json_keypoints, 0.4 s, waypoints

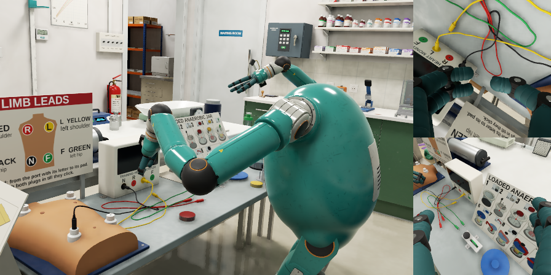R 389 -236 417, 70 51 -50, 59 -81 0, 126, tips 0 -75 146, 12 74 147, -12 74 147. L 492 287 163, 41 -26 -88, -23 90 -37, 19, tips 0 18 129, 12 -18 130, -12 -18 130. Base. Camera -239 1319 558, 43 -88 -21, -89 -45 6
{"right": {"points": [304.6, -296.9, 477.7, 345.7, -176.8, 417.5, 431.4, -295.1, 417.3], "thumb": [0.0, -74.9, 145.6], "index": [11.5, 73.6, 146.7], "middle": [-11.5, 73.6, 146.7]}, "left": {"points": [442.7, 317.5, 268.3, 487.1, 304.1, 155.9, 496.3, 268.9, 170.6], "thumb": [0.0, 18.3, 129.3], "index": [11.5, -17.9, 130.5], "middle": [-11.5, -18.0, 130.5]}, "base": [0.0, 0.0, 0.000]}

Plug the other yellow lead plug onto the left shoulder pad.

{"right": {"points": [304.6, -297.1, 478.0, 345.5, -176.9, 417.9, 431.4, -295.1, 417.6]}, "left": {"points": [483.9, 232.3, 228.1, 519.5, 224.8, 112.1, 514.1, 186.8, 119.4], "index": [11.5, -18.4, 130.6], "middle": [-11.5, -18.2, 130.6]}, "base": [0.2, 0.0, 0.000]}
